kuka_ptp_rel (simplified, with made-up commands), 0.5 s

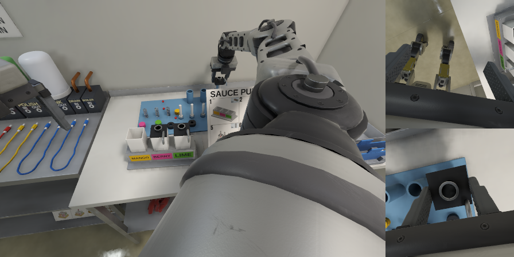R joints 90 82 -117 38 -70 55 7, 326 -781 139, 19 -25 -95, -80 -60 0, 55. L joints 117 -1 -99 80 -62 86 -102, 396 -78 335, 0 0 -100, 0 -100 0, 110. Torso joints 467. Base. Head -61 46. Camera 80 -70 541, 34 -61 -72, -87 -49 0

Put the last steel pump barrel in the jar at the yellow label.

R: PTP_REL {A1 11.55, A2 3.15, A3 4.95, A4 3.58, A5 -14.12, A6 10.31, A7 2.69}
R: GRIP(45.3)
